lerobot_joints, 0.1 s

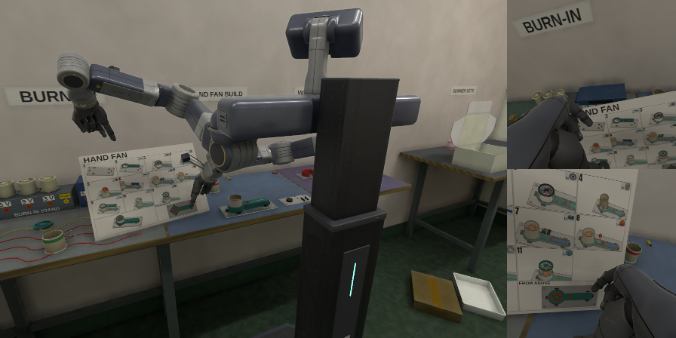R joints -30 71 -81 74 26 -90 124, 389 274 91, 10 41 -91, 97 -25 -1, 47, tips 15 4 125, 15 89 126, 6 44 74, -10 40 66, -22 39 59. L joints 20 112 75 80 -65 -115 -58, 396 524 357, 15 -34 -93, -91 -41 0, 37, tips 15 -11 124, 15 -82 126, 7 -44 74, -10 -40 66, -21 -39 60. Torso joints 536. Base. Camera -552 439 533, 86 -39 -32, -40 -91 1
{"right_j1.pos": -30.0, "right_j2.pos": 70.6, "right_j3.pos": -80.9, "right_j4.pos": 74.3, "right_j5.pos": 25.5, "right_j6.pos": -90.2, "right_j7.pos": 124.3, "right_grip.pos": 49, "right_thumb_x.pos": 15.2, "right_thumb_y.pos": 4.3, "right_thumb_z.pos": 124.7, "right_index_x.pos": 15.2, "right_index_y.pos": 88.9, "right_index_z.pos": 125.7, "right_middle_x.pos": 6.4, "right_middle_y.pos": 43.5, "right_middle_z.pos": 73.8, "right_ring_x.pos": -9.7, "right_ring_y.pos": 39.8, "right_ring_z.pos": 65.7, "right_little_x.pos": -21.5, "right_little_y.pos": 38.9, "right_little_z.pos": 59.3, "left_j1.pos": 20.0, "left_j2.pos": 111.8, "left_j3.pos": 74.8, "left_j4.pos": 80.1, "left_j5.pos": -65.1, "left_j6.pos": -115.3, "left_j7.pos": -57.6, "left_grip.pos": 38, "left_thumb_x.pos": 14.9, "left_thumb_y.pos": -11.2, "left_thumb_z.pos": 124.4, "left_index_x.pos": 14.7, "left_index_y.pos": -82.4, "left_index_z.pos": 125.7, "left_middle_x.pos": 6.6, "left_middle_y.pos": -43.7, "left_middle_z.pos": 73.7, "left_ring_x.pos": -9.8, "left_ring_y.pos": -40.0, "left_ring_z.pos": 65.8, "left_little_x.pos": -21.5, "left_little_y.pos": -39.0, "left_little_z.pos": 59.6, "t1.pos": 536.1, "forward.pos": 0.0, "left.pos": 0.0, "turn_left.pos": 0.0}

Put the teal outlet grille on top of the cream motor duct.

{"right_j1.pos": -29.7, "right_j2.pos": 70.5, "right_j3.pos": -80.9, "right_j4.pos": 74.8, "right_j5.pos": 25.5, "right_j6.pos": -90.4, "right_j7.pos": 124.4, "right_grip.pos": 49, "right_thumb_x.pos": 15.2, "right_thumb_y.pos": 4.0, "right_thumb_z.pos": 124.7, "right_index_x.pos": 15.2, "right_index_y.pos": 89.1, "right_index_z.pos": 125.7, "right_middle_x.pos": 6.4, "right_middle_y.pos": 43.7, "right_middle_z.pos": 73.5, "right_ring_x.pos": -9.7, "right_ring_y.pos": 39.9, "right_ring_z.pos": 65.8, "right_little_x.pos": -21.4, "right_little_y.pos": 38.9, "right_little_z.pos": 59.4, "left_j1.pos": 19.6, "left_j2.pos": 112.0, "left_j3.pos": 74.5, "left_j4.pos": 80.6, "left_j5.pos": -65.2, "left_j6.pos": -115.5, "left_j7.pos": -57.7, "left_grip.pos": 39, "left_thumb_x.pos": 15.0, "left_thumb_y.pos": -10.9, "left_thumb_z.pos": 124.4, "left_index_x.pos": 14.7, "left_index_y.pos": -82.6, "left_index_z.pos": 125.7, "left_middle_x.pos": 6.6, "left_middle_y.pos": -44.0, "left_middle_z.pos": 73.5, "left_ring_x.pos": -9.8, "left_ring_y.pos": -40.0, "left_ring_z.pos": 65.6, "left_little_x.pos": -21.6, "left_little_y.pos": -39.1, "left_little_z.pos": 59.2, "t1.pos": 536.1, "forward.pos": -1.1, "left.pos": 46.5, "turn_left.pos": 0.0}
